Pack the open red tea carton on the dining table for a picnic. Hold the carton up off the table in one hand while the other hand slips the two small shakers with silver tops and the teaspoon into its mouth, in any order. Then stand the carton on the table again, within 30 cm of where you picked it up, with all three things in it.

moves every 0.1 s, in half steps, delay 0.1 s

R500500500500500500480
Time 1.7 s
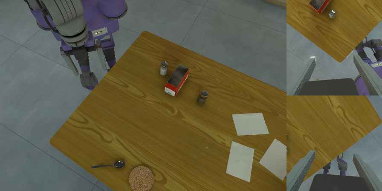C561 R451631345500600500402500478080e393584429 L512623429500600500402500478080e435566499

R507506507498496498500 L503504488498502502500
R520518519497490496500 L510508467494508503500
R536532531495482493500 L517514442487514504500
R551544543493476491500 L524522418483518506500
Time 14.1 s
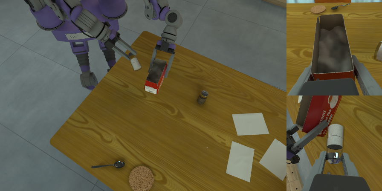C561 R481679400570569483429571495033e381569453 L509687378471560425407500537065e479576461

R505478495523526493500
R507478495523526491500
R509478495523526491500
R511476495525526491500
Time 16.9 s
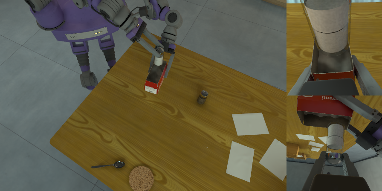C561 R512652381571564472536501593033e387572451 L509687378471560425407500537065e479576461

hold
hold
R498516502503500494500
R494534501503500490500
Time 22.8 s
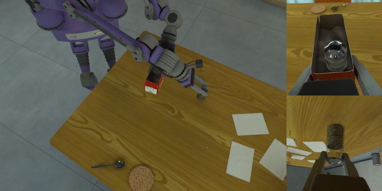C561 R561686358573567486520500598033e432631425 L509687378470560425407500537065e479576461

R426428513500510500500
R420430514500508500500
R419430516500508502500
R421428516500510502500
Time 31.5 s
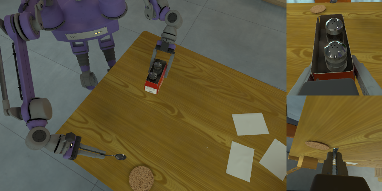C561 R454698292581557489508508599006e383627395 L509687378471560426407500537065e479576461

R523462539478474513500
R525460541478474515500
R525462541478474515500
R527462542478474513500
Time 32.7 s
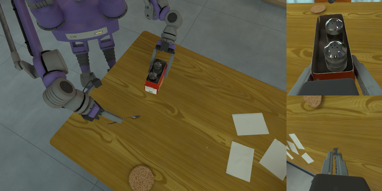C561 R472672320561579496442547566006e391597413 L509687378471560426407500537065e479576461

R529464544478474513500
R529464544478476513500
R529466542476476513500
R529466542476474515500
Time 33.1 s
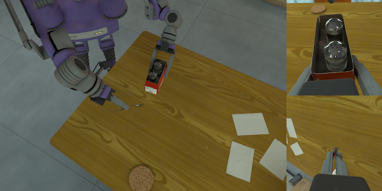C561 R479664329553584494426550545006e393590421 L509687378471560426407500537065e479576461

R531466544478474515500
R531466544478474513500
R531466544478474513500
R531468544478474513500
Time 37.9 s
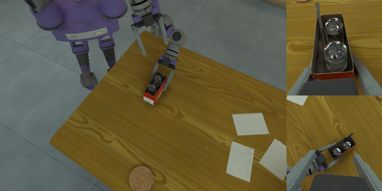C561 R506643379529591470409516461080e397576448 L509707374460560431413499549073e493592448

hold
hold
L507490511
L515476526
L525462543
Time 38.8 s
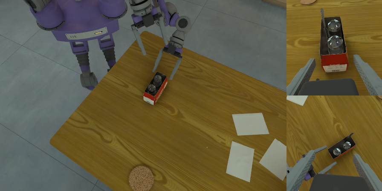C561 R506644379529591470409516461080e397576448 L515698385460561431413499549080e491584458

L531452556
L525464541
L517478526
L507490511
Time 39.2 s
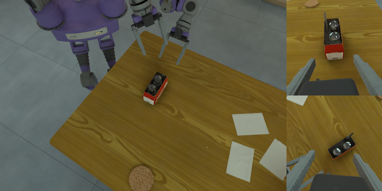C561 R506643379529591470409516461080e397576448 L523686399461561431413499549080e487578466

hold
L500500500
hold
hold
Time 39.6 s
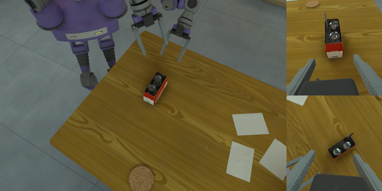C561 R506644379529591470409516461080e397576448 L524684400460560431413499549080e487577467

hold
hold
hold
hold
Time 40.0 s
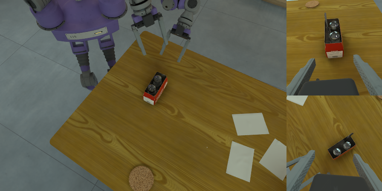C561 R506644379529591470409516461080e397576448 L524684400460560431413499549080e487577467

hold
hold
hold
hold
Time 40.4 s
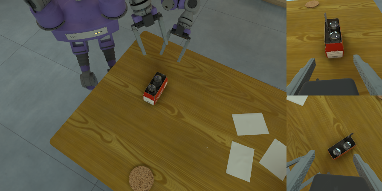C561 R506644379529591470409516461080e397576448 L524685400460560431413499549080e487577467

done
